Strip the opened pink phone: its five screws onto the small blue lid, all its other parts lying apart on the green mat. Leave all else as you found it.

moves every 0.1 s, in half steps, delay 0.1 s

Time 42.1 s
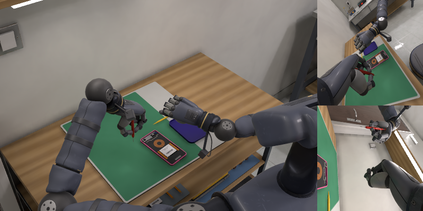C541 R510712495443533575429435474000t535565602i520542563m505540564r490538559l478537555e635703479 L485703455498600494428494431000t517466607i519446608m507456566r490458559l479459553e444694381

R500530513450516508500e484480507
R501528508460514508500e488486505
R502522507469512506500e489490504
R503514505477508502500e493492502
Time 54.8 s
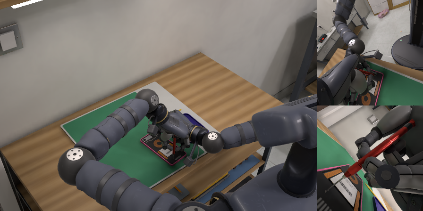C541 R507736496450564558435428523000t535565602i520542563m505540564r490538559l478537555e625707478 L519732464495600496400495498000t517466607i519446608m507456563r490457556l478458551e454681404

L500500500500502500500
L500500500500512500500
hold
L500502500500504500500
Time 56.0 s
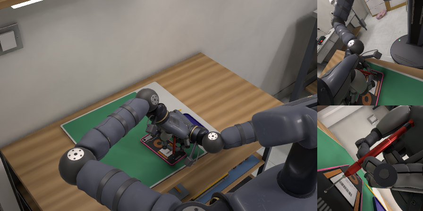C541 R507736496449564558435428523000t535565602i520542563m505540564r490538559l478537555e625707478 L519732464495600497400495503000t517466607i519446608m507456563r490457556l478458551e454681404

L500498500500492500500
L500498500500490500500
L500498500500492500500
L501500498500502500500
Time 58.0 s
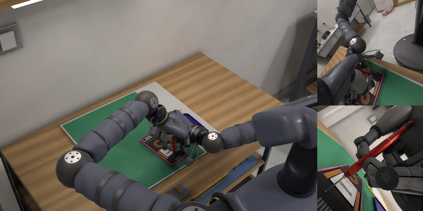C541 R507736496449564558435428522000t535565602i520542563m505540564r490538559l478537555e625707478 L519732464495600497401495490000t517466607i519446608m507455563r490457556l478458551e453681402

L499506502500456500500
L497504500500460500500
L498504499500468500500e488486483
L500504500500476500500
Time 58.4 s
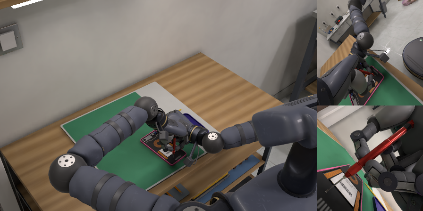C541 R507736496450564558435428523000t535565602i520542563m505540564r490538559l478537555e625707478 L519732464496600496408495461000t517466607i519446608m507455563r490457556l478458551e450679397

L500504500500484500500
L500504500500490500500
hold
hold
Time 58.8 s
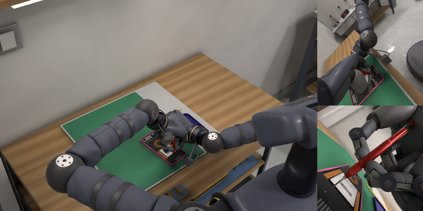C541 R507736496450564558435428523000t535565602i520542563m505540564r490538559l478537555e625707478 L519732464497600496413495452000t517466607i519447608m507455563r490457556l478458551e449677395

hold
hold
L498506499
L498506499501494498500
L498504499501486498500
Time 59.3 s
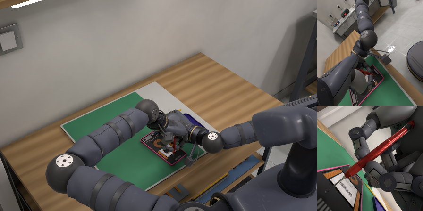C541 R507736496450564558435428523000t535565602i520542563m505540564r490538559l478537555e625707478 L519732464497600496413495452000t517466607i519446608m507455563r490457556l478458551e449677395

L498504499498476499500
L500506500498468499500
L498506499500462500500
L498504499500458500500
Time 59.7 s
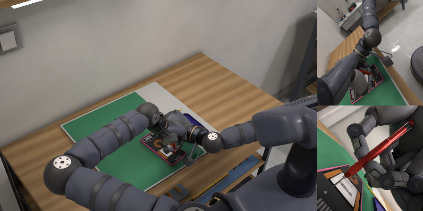C541 R507736496450564558435428523000t535565602i520542563m505540564r490538559l478537555e625707478 L518732464498600495422496438000t517466607i519447608m507455563r490457556l478458551e448676393

L498504499500460500500e498482493
L498506499500466500500
L500504500500476500500
L500504500500484500500
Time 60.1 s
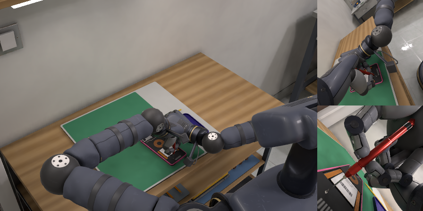C541 R507736496450564558435428523000t535565602i520542563m505540564r490538559l478537555e625707478 L518732464500600495442496418000t517466607i519447608m507455563r490457556l478458551e447673392

L500506500500490500500
hold
hold
hold
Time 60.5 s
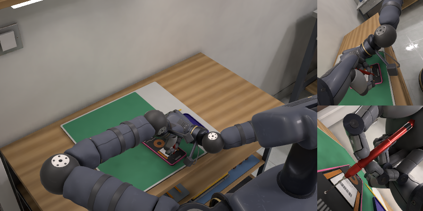C541 R507736496450564558435428523000t535565602i520542563m505540564r490538559l478537555e625707478 L518732464500600495449496414000t517466607i519447608m507455563r490457556l478458551e447673392

hold
hold
Lt501494496i501506497m500499499
hold
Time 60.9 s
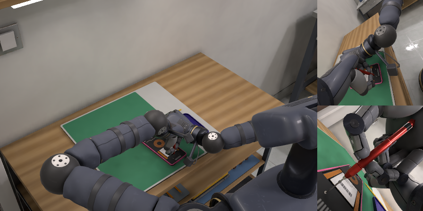C541 R507736496450564558435428523000t535565602i520542563m505540564r490538559l478537555e625707478 L518732464500600495449496414000t517466607i519447608m507455563r490457556l478458551e447673392

L498504499500494500500
L498504499500486500500
L498504499500476500500
L498504499500468500500
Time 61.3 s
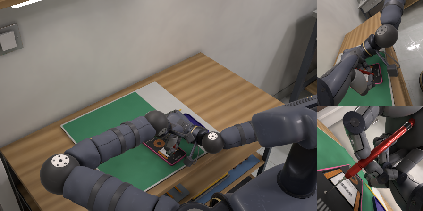C541 R507736496450564558435428523000t535565602i520542563m505540564r490538559l478537555e625707478 L518732464500600496453496412000t518466606i519446608m507455562r490457556l478458551e447673392

L498504499497460500500
L498504499497458500500
L500504497500462500500
L500502497502466501500
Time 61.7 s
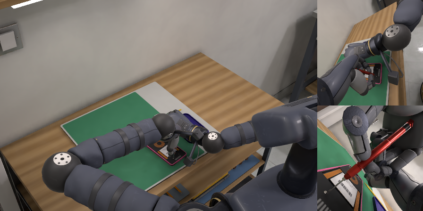C541 R507736496450564558435428523000t535565602i520542563m505540564r490538559l478537555e625707478 L518732464502600495479495402000t518466606i519446608m507455562r490457556l478458551e448673393

L498502499500474500500
L500502500500484500500
L500502500500492500500t499495497
hold
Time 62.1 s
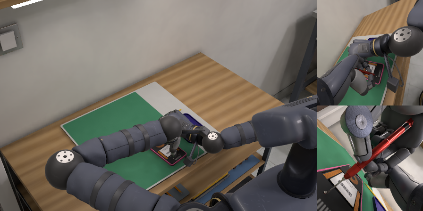C541 R507736496450564558435428523000t535565602i520542563m505540564r490538559l478537555e625707478 L518732464503600496498496400000t518466606i519446608m507455562r490457556l478458551e449674396

hold
hold
L500500500
L500498500
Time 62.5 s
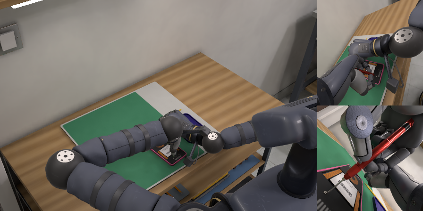C541 R507736496450564558435428523000t535565602i520542563m505540564r490538559l478537555e625707478 L518732464503600496500496400000t518466606i519446608m507455562r490457556l478458551e449674396

L500496500
L500496500499502502500e500488500
L500496500500516500500
L503496500500532500500
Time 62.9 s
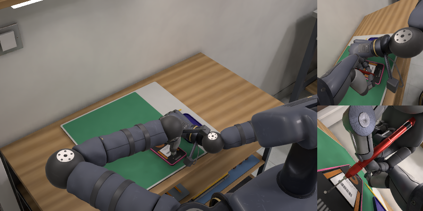C541 R506736496450564558435428523000t535565602i520542563m505540564r490538559l478537555e625707478 L518732464503600496499496400000t518466606i519446609m507455562r490457556l478458551e449673396

L503498500500552500500
L502500501500570500500
L502500501500574500500
L502498501501570498500e497498495
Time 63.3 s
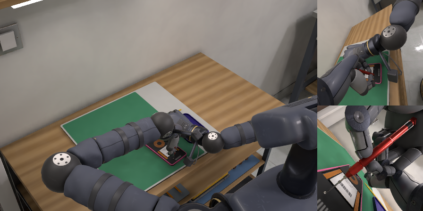C541 R507736496450564558435428523000t535565602i520542563m505540564r490538559l478537555e625707478 L518731464501600494463495407000t518466606i519446609m507455562r490457556l478458551e447673392

L502498501501554498500
L501500498500536500500
L501502498500520500500
hold
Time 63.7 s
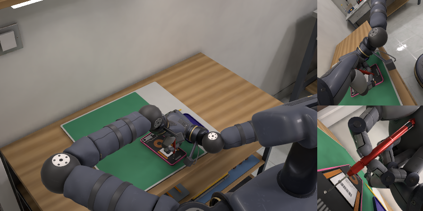C541 R507736496450564558435428523000t535565602i520542563m505540564r490538559l478537555e625707478 L518731464499600495429496430000t518466606i519446609m507455562r490457556l478458551e447673392

hold
Li502507495
hold
hold
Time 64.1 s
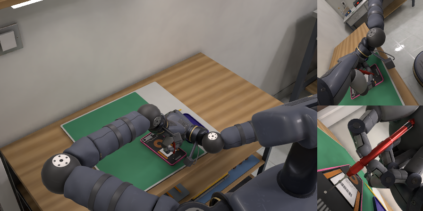C541 R507736496450564558435428523000t535565602i520542563m505540564r490538559l478537555e625707478 L518731464499600495427496432000t518466606i519446609m507455562r490457556l478458551e447674392

hold
L500500500500510500500
L498500499502518501500
L498502499500508500500
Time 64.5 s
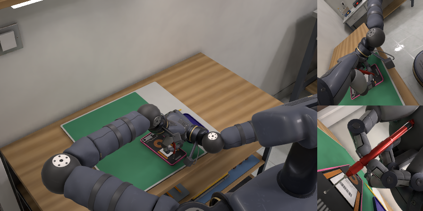C541 R507736496450564558435428523000t535565602i520542563m505540564r490538559l478537555e625707478 L518731464499600495425496434000t518466606i520446608m507455562r490457556l478458551e447674393

L500502500500494500500
L500500500499490502500
L500500500500492500500
L500502500500494500500
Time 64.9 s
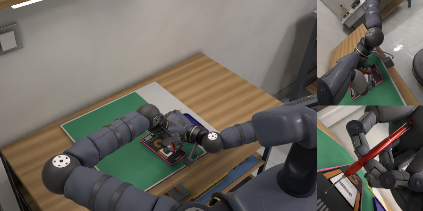C541 R507736496450564558435428523000t535565602i520542563m505540564r490538559l478537555e625707478 L518732464498600495425495434000t518466606i520446608m507455562r490457556l478458551e447674393

L500504500
hold
hold
hold
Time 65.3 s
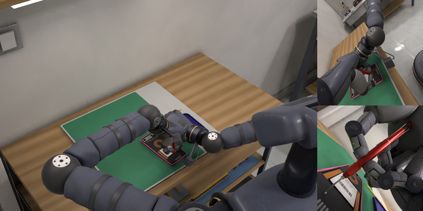C541 R507736496450564558435428523000t535565602i520542563m505540564r490538559l478537555e625707478 L518732464498600495426495432000t518466606i520446608m507454562r490457556l478458551e447674393

hold
L501498498
hold
L500496500
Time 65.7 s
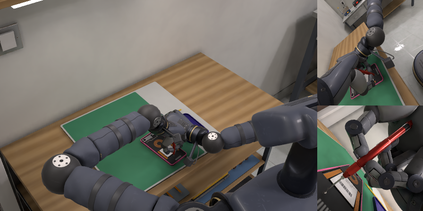C541 R507736496450564558435428523000t535565602i520542563m505540564r490538559l478537555e625707478 L518732464498600495426495432000t518466606i520446608m507454562r490457556l478458551e447674393

L500494500
hold
L500498500
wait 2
L500500500505494504500
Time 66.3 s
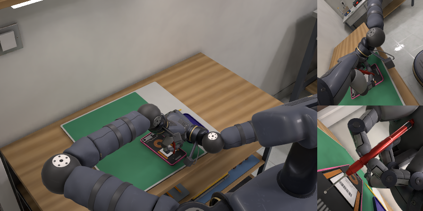C541 R507736496450564558435428523000t535565602i520542563m505540564r490538559l478537555e625707478 L518731464498600495426495432000t518466606i520446608m507454562r490457556l478458551e447674392

L501498498506490508500
L501496498503488505500
L501498498502488501500
L500502500500488500500
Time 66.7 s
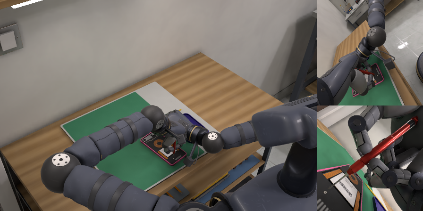C541 R507736496450564558435428523000t535565602i520542563m505540564r490538559l478537555e625707478 L518731464495600498431495428000t518466606i520446608m507454562r490457556l478458551e447673392

L500502500500490500500
hold
L500500500500498500500
L500502500
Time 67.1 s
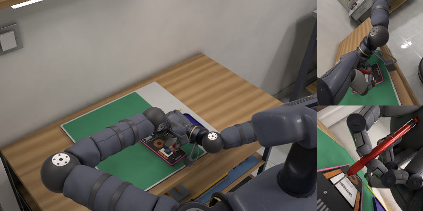C541 R507736496450564558435428523000t535565602i520542563m505540564r490538559l478537555e625707478 L518731464495600498436495423000t518466606i520446608m507454562r490457556l478458551e447672392

hold
L500502500
L500502500t501495497i500506496
L500502500
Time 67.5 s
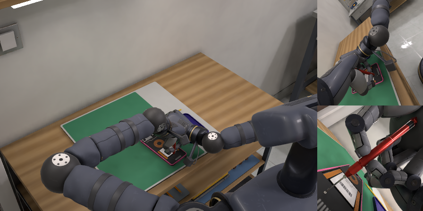C541 R507736496450564558435428523000t535565602i520542563m505540564r490538559l478537555e625707478 L518732464495600498436495423000t518466606i520446608m507454562r490457556l478458551e447673392

Le502492501
hold
hold
hold
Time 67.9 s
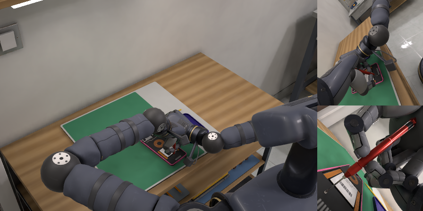C541 R507736496450564558435428523000t535565602i520542563m505540564r490538559l478537555e625707478 L518732464495600498436495423000t518466606i520446608m507455562r490457556l478458551e447672392

hold
L500498500500498500500
L500496500500496500500
hold
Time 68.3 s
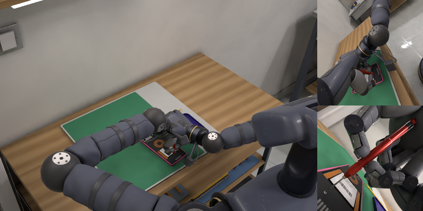C541 R507736496450564558435428523000t535565602i520542563m505540564r490538559l478537555e625707478 L518732464495600497437495423000t518466606i520446608m507455562r490457556l478458551e447672392

L500498500500496500500
hold
L500500500
L500502500
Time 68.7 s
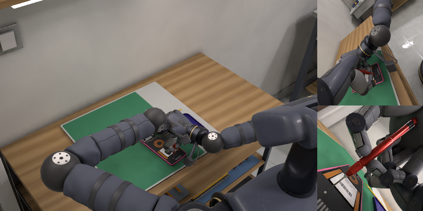C541 R507736496450564558435428523000t535565602i520542563m505540564r490538559l478537555e625707478 L518731464495600497439495421000t518466606i520446608m507455562r490457556l478458551e447671392

hold
L500504500
hold
hold
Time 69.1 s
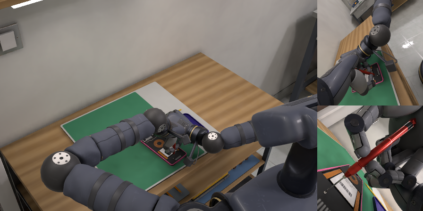C541 R507736496450564558435428523000t535565602i520542563m505540564r490538559l478537555e625707478 L518732464495600497439495421000t518466606i520446608m507455562r490457556l478458551e447672392

hold
hold
hold
L500504500500496500500
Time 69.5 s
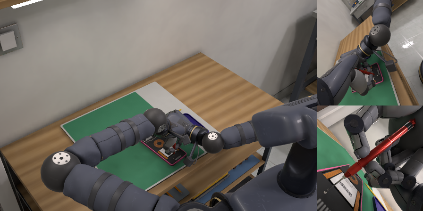C541 R507736496450564558435428523000t535565602i520542563m505540564r490538559l478537555e625707478 L518732464495600497439495421000t518466606i520446608m507455562r490457556l478458551e447672392

L498504499500490500500
L498504499500484500500
L498504499500478500500
L498504499500476500500
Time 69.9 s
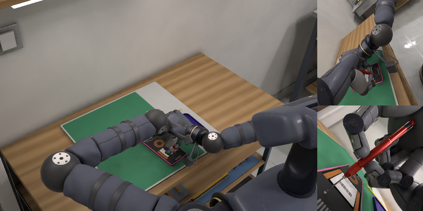C541 R507736496450564558435428523000t535565602i520542563m505540564r490538559l478537555e625707478 L518732464496600497444495417000t518466606i520446608m507455562r490457556l478458551e447672392

L500504500500476500500
L500504500500476500500
L498504499500476500500
L500504497500476500500
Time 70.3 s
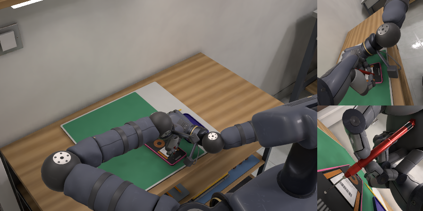C541 R507736496450564558435428523000t535565602i520542563m505540564r490538559l478537555e625707478 L518732464497600497460496408000t518466606i520446608m507455562r490457556l478458551e448672393

L501504498500476500500
L500504500500480500500
L500504500499486502500
hold
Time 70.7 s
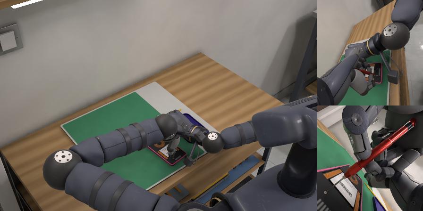C541 R507736496450564558435428523000t535565602i520542563m505540564r490538559l478537555e625707478 L518732464497600496476496403000t518466606i520446608m507455562r490457556l478458551e448672394

L500504500500498500500
hold
hold
hold
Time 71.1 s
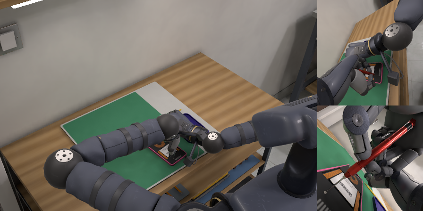C541 R507736496450564558435428523000t535565602i520542563m505540564r490538559l478537555e625707478 L518732464497600496479496402000t518466606i520446608m507455562r490457556l478458551e449672395

L501504498500494500500
L500504497500490500500
L498504499500484500500e505494507
L500504500500478500500
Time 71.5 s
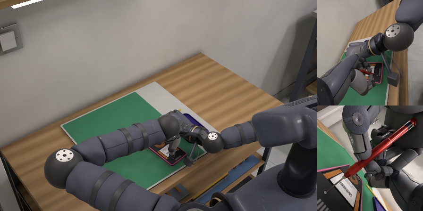C541 R507736496450564558435428523000t535565602i520542563m505540564r490538559l478537555e625707478 L518732464497600496483496402000t518466606i520446608m507455562r490457556l478458551e449672395

L500504500500476500500
L498504499500476500500
L500504497500476500500
L501504498500476500500
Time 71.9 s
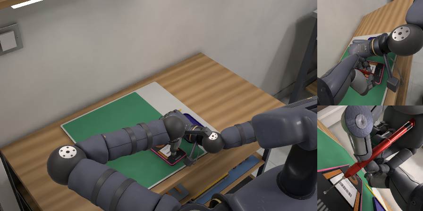C541 R507736496450564558435428522000t535565602i520542563m505540564r490538559l478537555e625707478 L517732464498600496500496400000t519466606i520446608m507455562r490457556l478458551e450671397

L500504500499476502500
L500504500499476502500
L500504500500480500500
L498504499500486500500
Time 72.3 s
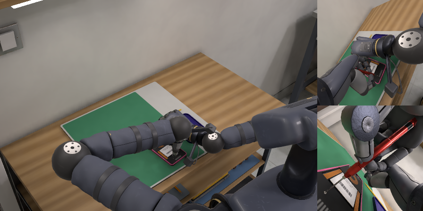C541 R507736496450564558435428523000t535565602i520542563m505540564r490538559l478537555e625707478 L517732464498600496517496402000t519466606i520446608m507455562r490457556l478458551e452671401

hold
hold
hold
hold
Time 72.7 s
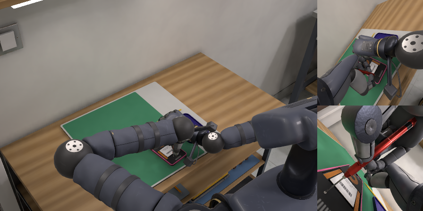C541 R507736496450564558435428523000t535565602i520542563m505540564r490538559l478537555e625707478 L517732464499600496523496403000t519466606i520446608m507455562r490457556l478458551e453672402

L500504500500492500500
L501504498500484500500
L501504498499474502500
L500504500499466502500
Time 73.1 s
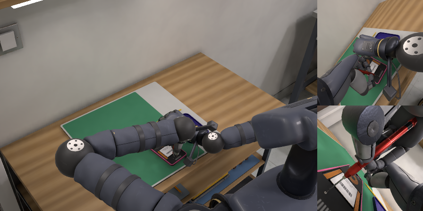C541 R507736496450564558435428523000t535565602i520542563m505540564r490538559l478537555e625707478 L517732463499600496529496404000t519466606i520446608m507455562r490457556l478458551e454672403

L500504500500464500500
L500504497500464500500
L500504497500464500500e524500528
L501504498500464500500
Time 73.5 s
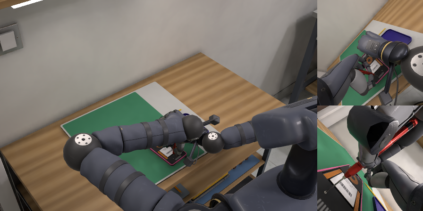C541 R507736496450564558435428523000t535565602i520542563m505540564r490538559l478537555e625707478 L517732463500600496552496415000t519466606i520446608m507455562r490457556l478458551e458672409

L501504498498464499500
L500504500498464499500
L501504498499470502500e519494521
L501504498499480502500
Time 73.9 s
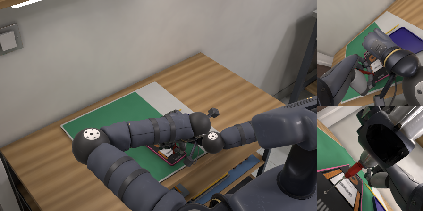C541 R507736496450564558435428523000t535565602i520542563m505540564r490538559l478537555e625707478 L517732463502600496573496432000t519466606i520446608m507455562r490457556l478458551e462673414

L500504500500490500500e508492506
L500504500500496500500
hold
hold
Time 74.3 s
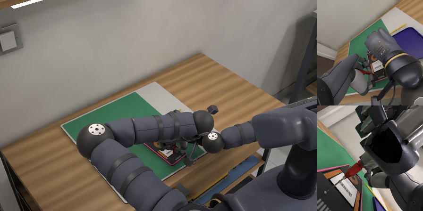C541 R507736496450564558435428523000t535565602i520542563m505540564r490538559l478537555e625707478 L517732463502600496579496439000t519466606i520446608m507455562r490457556l478458551e464671416

hold
hold
hold
hold
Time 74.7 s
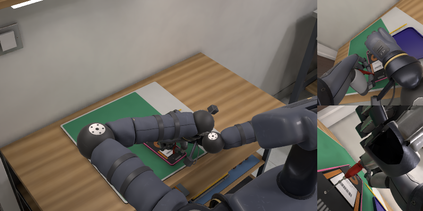C541 R507736496450564558435428523000t535565602i520542563m505540564r490538559l478537555e625707478 L517732463502600496579496439000t519466606i520446608m507455562r490457556l478458551e464671416

hold
hold
L500504497500492500500e505494504
L500504497500484500500e511490509
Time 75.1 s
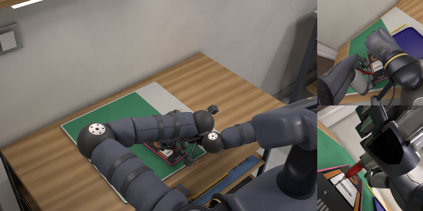C541 R507736496450564558435428523000t535565602i520542563m505540564r490538559l478537555e625707478 L517732463502600496579496439000t519466606i520446608m507455562r490457556l478458551e464671416

L501504498498474499500e517484514
L501504498498466499500e524474518
L501504498500464500500e529470519
L501504498499462502500e529472519
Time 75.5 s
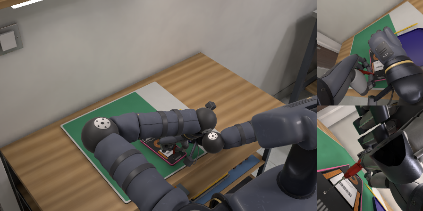C541 R507736496450564558435428523000t535565602i520542563m505540564r490538559l478537555e625707478 L517732463503600496589496455000t519466606i520446608m507455562r490457556l478458551e468667419

L501504498497462500500e532474518
L501504498498462499500e525476513
L501504498500464500500e527474512
L501504498500464500500e527474512
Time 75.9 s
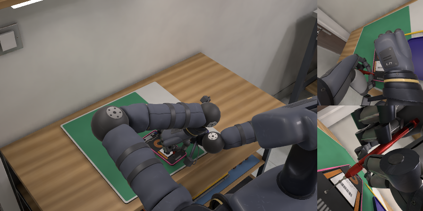C541 R507736496450564558435428523000t535565602i520542563m505540564r490538559l478537555e625707478 L518732462504600497598496481000t519466606i520446608m507455562r490457556l478458551e474661422

L501504498500470500500e524478509
L500504500500478500500
hold
L500504500498496499500
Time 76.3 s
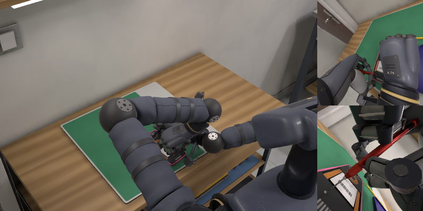C541 R507736496450564558435428523000t535565602i520542563m505540564r490538559l478537555e625707478 L518732462504600498600496503000t519466606i520446608m507454562r490457556l478458551e479656424

hold
hold
hold
hold
